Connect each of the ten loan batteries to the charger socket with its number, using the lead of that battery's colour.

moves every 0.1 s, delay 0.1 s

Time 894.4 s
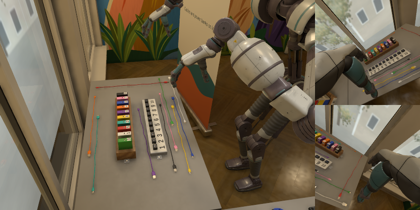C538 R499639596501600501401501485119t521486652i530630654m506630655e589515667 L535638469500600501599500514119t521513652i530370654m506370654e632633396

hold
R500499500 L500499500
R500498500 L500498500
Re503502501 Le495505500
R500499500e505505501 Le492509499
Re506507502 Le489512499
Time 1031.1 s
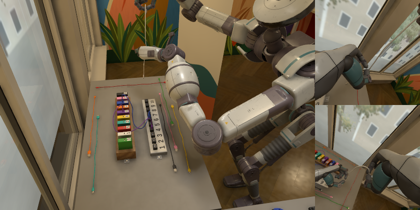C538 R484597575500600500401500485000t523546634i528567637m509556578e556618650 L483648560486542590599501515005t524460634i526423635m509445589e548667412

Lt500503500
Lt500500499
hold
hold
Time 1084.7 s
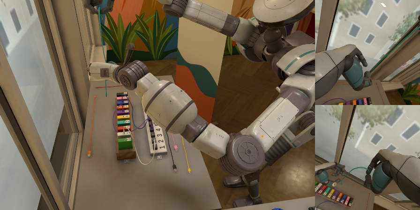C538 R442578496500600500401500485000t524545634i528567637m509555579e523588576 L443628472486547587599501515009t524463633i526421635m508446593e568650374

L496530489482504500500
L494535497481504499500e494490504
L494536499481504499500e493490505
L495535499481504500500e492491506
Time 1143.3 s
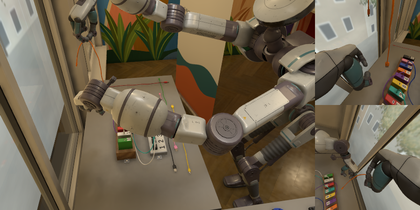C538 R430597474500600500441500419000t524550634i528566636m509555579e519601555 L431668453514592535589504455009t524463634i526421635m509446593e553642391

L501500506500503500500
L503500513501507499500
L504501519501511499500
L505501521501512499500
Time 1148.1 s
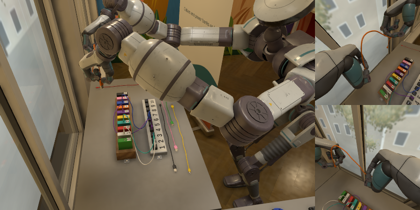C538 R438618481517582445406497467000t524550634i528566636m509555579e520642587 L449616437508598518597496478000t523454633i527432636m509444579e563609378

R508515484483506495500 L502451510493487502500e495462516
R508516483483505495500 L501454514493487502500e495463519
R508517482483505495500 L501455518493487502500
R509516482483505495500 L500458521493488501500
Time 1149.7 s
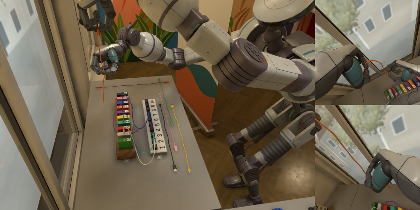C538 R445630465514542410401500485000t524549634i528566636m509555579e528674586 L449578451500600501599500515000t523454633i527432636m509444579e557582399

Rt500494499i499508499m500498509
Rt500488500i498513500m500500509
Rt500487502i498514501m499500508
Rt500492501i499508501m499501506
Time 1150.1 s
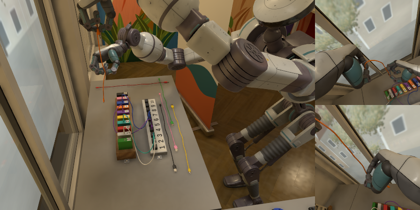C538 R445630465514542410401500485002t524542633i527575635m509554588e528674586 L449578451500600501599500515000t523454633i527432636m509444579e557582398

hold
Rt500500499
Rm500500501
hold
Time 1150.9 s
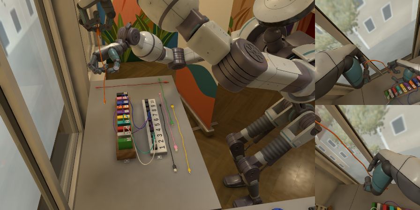C538 R444628469514542410401500485009t524537633i526580636m508554593e528671591 L449578450500600501599500515000t523454633i527432636m509444579e557582398

R492514527513497504500
R492526515517496505500
R493534504519496505500
R494537499519496505500
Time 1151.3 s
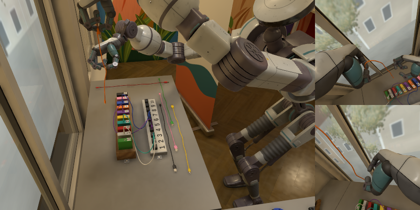C538 R441636479515560421402497480009t524537633i526580636m508554593e528666595 L449578451500600500599500515000t523454633i528432636m509444579e557582399

R494535500518496506500
R495535501518496506500
R495536501519497505500
R495535500518497505500e495489496
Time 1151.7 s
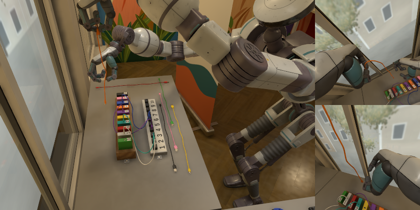C538 R439652480513580441404496473009t524537633i526580636m508554593e526663594 L449578451500600501599500515000t523454633i528432636m509444579e557582399

R495532499516497505500
R496526500514497504500
R497518500510498503500
R499509500505499502500
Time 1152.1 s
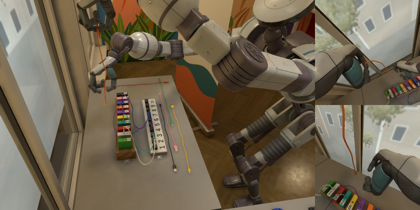C538 R437665481510591460405496468009t524537633i526580636m508554593e525660592 L449578450500600501599500515000t523454633i528432636m509444579e557582399

hold
hold
hold
hold
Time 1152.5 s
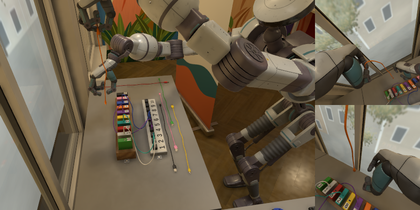C538 R437667481509592463406496467009t524537633i526580636m508554593e525660592 L449578451500600501599500515000t523454633i528432636m509444579e557582399

hold
R500500498
hold
hold
hold
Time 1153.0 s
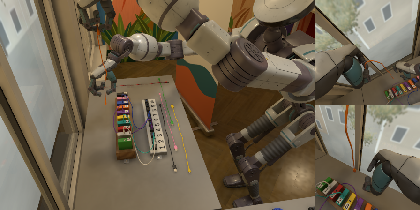C538 R437667480509592463406496467009t524537633i526580636m508554593e525660592 L449578451500600501599500515000t523454633i528432636m509444579e557582399

hold
Lt507478487
hold
hold
hold
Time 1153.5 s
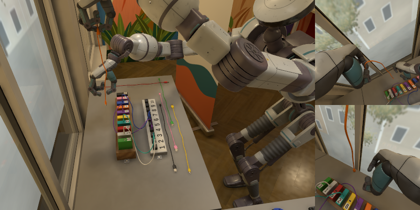C538 R437667480509592463406496467009t524537633i526580636m508554593e525660592 L449578451500600501599500515000t523454633i528432636m509444579e557582399

R499501493501496500500
R497502486502492501500
R496504480502489502500
R497504478502488502500
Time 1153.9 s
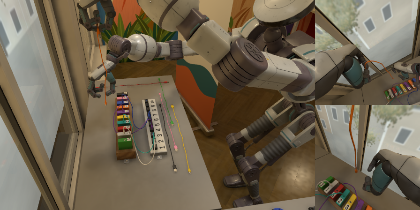C538 R436668476511593466409495458009t524537633i526580636m508554593e523659587 L449578451500600501599500515000t524454633i528432636m509444579e557582399

R501504476502489501500
R506502476501492501500
R510502481501496501500
R510501487
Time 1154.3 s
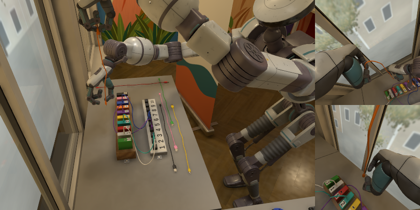C538 R438669466514594469415495447009t524537633i526580636m508554593e522659579 L449578450500600501599500515000t524454633i528432636m509444579e557582399

R506501494
R502501498
hold
hold
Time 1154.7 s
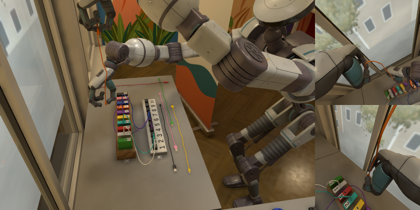C538 R440670464514594469415495447009t524537633i526580636m508554593e522659578 L449578451500600501599500515000t524454633i528432636m509444579e557582399

Rt500501500i500498499
Rt500504500i500494499
hold
Ri500495500
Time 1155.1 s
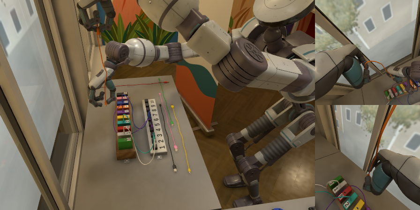C538 R440670464514594469415495447004t524540633i527575635m508554593e522659578 L449578451500600501599500515000t524454633i528432636m509444579e557582399

Rt500502500i500496500
Rt500502500i500496500
Rt500503500i500495500
Rt500504500i500495500
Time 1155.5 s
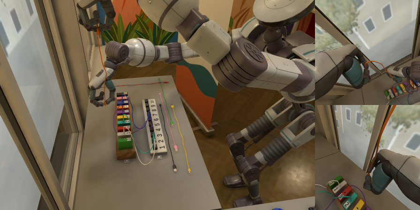C538 R440670464514594469415495447000t524543633i527571635m508554593e522659578 L449578451500600501599500515000t524454633i528432636m509444579e557582399

Rt500504500i500495500
Rt500504500i500496500
Rt501503498i501496498
Rt502512493i503488492m500500497
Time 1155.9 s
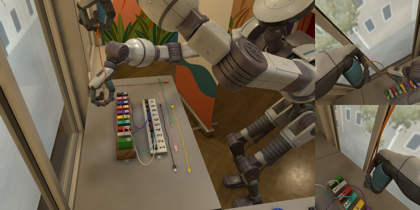C538 R440670464514594469415495447000t524545634i527568636m508554593e522659578 L449578451500600501599500515000t524454633i528432636m509444579e557582399

Rt503520488i504481486m500499496
Rt503521487i503480485
Rt503522487i502479485m500500496
Rm501500496
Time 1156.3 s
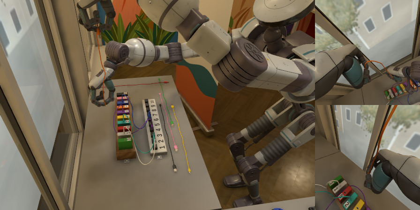C538 R440670464514594469415495447000t524546632i529567635m508554588e522659578 L449578451500600501599500515000t524454633i528432636m509444579e557582399

Ri504478485m501500496
Rt505522487m500500496
hold
R500500501m500500496 L500503500
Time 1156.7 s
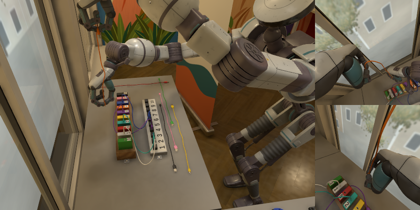C538 R440670464514594469415495447000t523546633i528567636m509554583e522659578 L449578451500600501599500515000t524454633i528432636m509444579e557582399

R503499509499504500500e502500512 L497516497502499501500e503508490
R507498518499508500500m500501497e505502523 L494531493505497502500
R510498526499512500500 L492543490507496503500
R511497529499513499500 L491550489508497503500
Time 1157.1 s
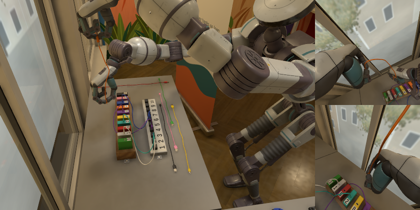C538 R442669471510594467410494456000t523546633i528567636m509555580e524660587 L447589449497600506598501518000t524454633i528432636m509444579e558589392

R512498531499514499500 L491554488508497503500
R512499532499514499500 L491554489508496503500e509536474
R512503533499515500500 L491553490508496504500e510533476
R513508533499515500500 L492552490508497504500
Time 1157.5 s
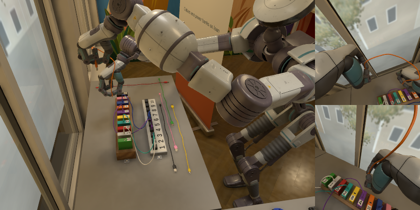C538 R447668485503593464403494477000t523546633i528567636m509555580e528664600 L443612444492598517597504524000t524454633i528432636m509444579e562604381

R513516533500514499500e516510529 L492554490508497503500t508478487i505522483
R511522531500512499500e517510528 L491553490508497503500
R509526527500510499500 L491552490508497503500
R508527521500508499500 L493548491507497502500
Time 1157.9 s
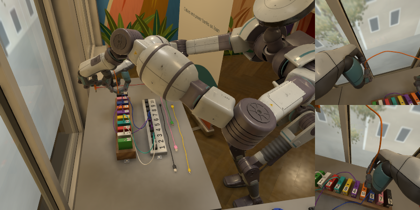C538 R451677498496593463400494495000t523546633i528567636m509555580e536669612 L439634441486595528596505529000t528455634i528432635m509444579e565619374

R505521514500505500500 L495538493505497502500
R504516510500503500500 L496527495504498502500e505515494
R502509505500502499500 L498514498
R501503502t505523486i505477484m500501499
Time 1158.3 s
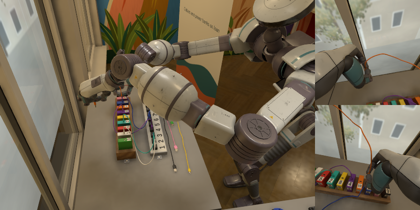C538 R453684502495593463400495501000t523546633i528567636m509555580e539673615 L437647439483593533595506532000t528455634i528432635m509444579e568627371

L500500500t502477487
hold
hold
hold
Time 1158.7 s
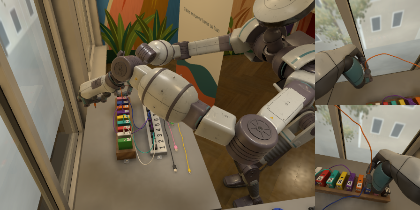C538 R453684502495593463400495501000t523546633i528567636m509556579e539673615 L437647439483593533595506532000t528455634i528432635m509444579e568627371

hold
hold
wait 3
R500501497
R501504492500500501500
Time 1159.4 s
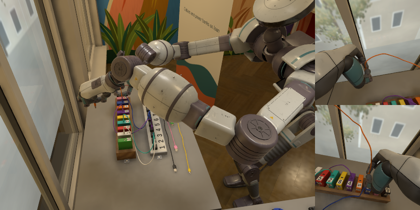C538 R453684502495593463400495501000t523546633i528567636m509556579e539673615 L437647439483593533595506531000t528455634i528432635m509444579e568627371

R502506488
R502508486
R502509488
R501510492
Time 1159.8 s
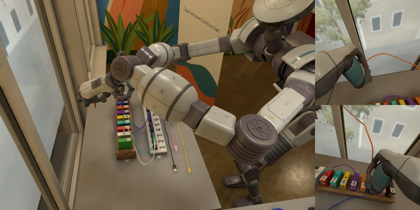C538 R454687497494593463400494501000t523546633i528567636m509556579e538675612 L437647439483593533595506532000t528455634i528432635m509444579e568627371

R501509495
R500509498 Lt501477487
R500509499
R500510500
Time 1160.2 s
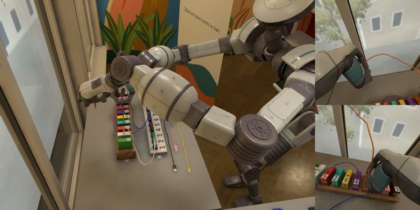C538 R454691496494593463400494501000t523546633i528567636m509556578e539678611 L437647439483593533595506531000t527455634i528432635m509444579e568627371

R500510500
hold
hold
hold
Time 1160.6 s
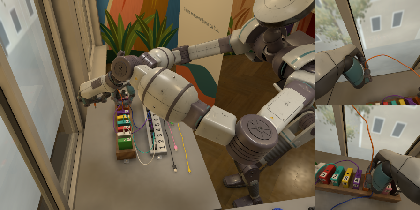C538 R454693495494593464400494501000t523546633i528567636m509556578e539679611 L437647439483593533595506531000t527455634i528432635m509444579e568627371

R499502501
R499503501
hold
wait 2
R499502500
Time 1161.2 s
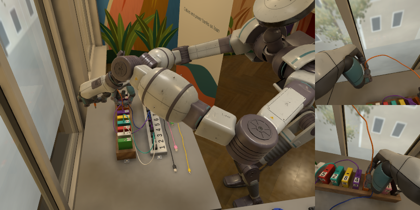C538 R454694496494593464400494501000t523546633i528567636m509556578e540679611 L437647439483593533595506531000t527455634i528432635m509444579e568627371

R499504500
R499505500
R499505501
hold
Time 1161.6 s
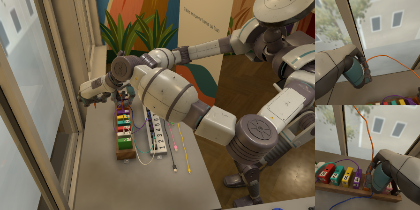C538 R454694495494593464400494501000t523546633i528567636m509556578e540679610 L437647439483593533595506532000t527455634i528432635m509444579e568627371

R499505501
R499506501
hold
hold
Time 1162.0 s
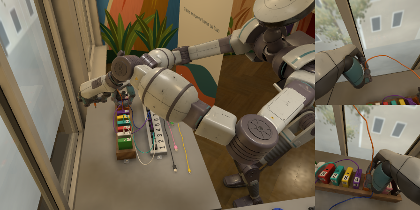C538 R454694495493593463400494501000t523546633i528567636m509556578e540679611 L437646439483593533595506531000t527455634i528432635m509444579e568627371

R499508501 Lt501477487
R499509501t505525485i505476482
R499511500
R498511500
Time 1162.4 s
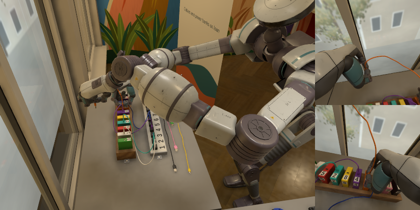C538 R454695496493593463400493501000t523547633i528567636m509556578e540680611 L437646439483593533595506531000t527455634i528432635m509444579e568627371

hold
hold
hold
R499513500
R499514500
